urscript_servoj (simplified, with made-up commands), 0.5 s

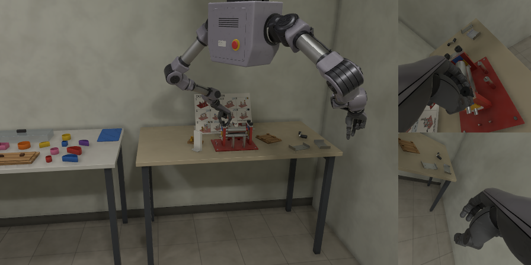R joints -45 62 126 27 -33 25, 321 -385 312, 0 0 -100, 94 34 0, 36, tips 15 21 125, 23 72 126, 5 72 125, -11 40 66, -27 38 59. L joints -35 35 104 45 -31 -22, 272 408 162, 0 1 -100, -93 36 0, 17, tips 15 -31 124, 22 -63 125, 5 -63 125, -12 -43 56, -28 -40 51. Torso joints 762. Base. Camera -1059 -1083 822, 57 75 -34, 80 -60 0
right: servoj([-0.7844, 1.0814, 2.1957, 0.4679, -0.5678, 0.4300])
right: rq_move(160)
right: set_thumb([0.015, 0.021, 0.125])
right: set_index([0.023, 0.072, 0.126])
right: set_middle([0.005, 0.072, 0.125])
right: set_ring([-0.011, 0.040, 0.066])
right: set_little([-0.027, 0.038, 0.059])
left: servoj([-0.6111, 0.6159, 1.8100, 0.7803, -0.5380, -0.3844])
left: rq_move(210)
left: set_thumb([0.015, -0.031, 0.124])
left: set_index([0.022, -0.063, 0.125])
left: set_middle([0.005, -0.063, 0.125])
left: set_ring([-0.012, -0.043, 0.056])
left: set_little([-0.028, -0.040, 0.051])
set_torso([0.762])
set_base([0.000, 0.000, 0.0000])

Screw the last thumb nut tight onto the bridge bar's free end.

right: servoj([-0.7868, 1.0846, 2.1957, 0.4635, -0.5655, 0.4358])
right: set_ring([-0.012, 0.040, 0.066])
left: servoj([-0.3000, 0.7092, 1.5763, 1.3823, -1.2377, -1.6233])
left: rq_move(249)
left: set_thumb([0.017, -0.055, 0.115])
left: set_index([0.021, -0.051, 0.121])
left: set_middle([0.005, -0.051, 0.120])
left: set_little([-0.027, -0.040, 0.051])
set_base([0.000, 0.000, 0.0001])
